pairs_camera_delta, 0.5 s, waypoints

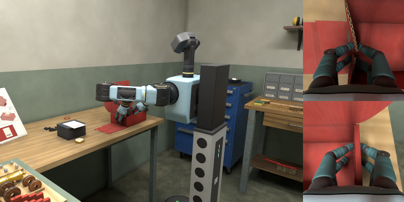R -123 94 1702, -59 58 56, 58 -18 79, 7, tips 19 -5 130, 19 17 130, -19 17 130, -19 -21 130. L -207 140 1535, -28 85 45, 57 -23 79, 0, tips 18 10 130, 19 -5 130, -19 -10 127, -19 4 127. Base. Camera 508, 2 -97 -22

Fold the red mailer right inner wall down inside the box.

R: position x=+0 y=+13 z=+7 rotation rx=+1.3 ry=-0.9 rz=+2.3 grip=-6 thumb thumb_x=+0 thumb_y=+2 thumb_z=-1 index index_x=+0 index_y=-4 index_z=-1 middle middle_x=+0 middle_y=-4 middle_z=+0 ring ring_x=+0 ring_y=+0 ring_z=+0 | L: position x=-2 y=+3 z=+2 rotation rx=-0.6 ry=+0.5 rz=-0.1 thumb thumb_x=+0 thumb_y=-6 thumb_z=-2 index index_x=+0 index_y=+9 index_z=-4 middle middle_x=+0 middle_y=+13 middle_z=-6 ring ring_x=+0 ring_y=-12 ring_z=-6 | base forward=+0 left=+0 turn_left=+0.0
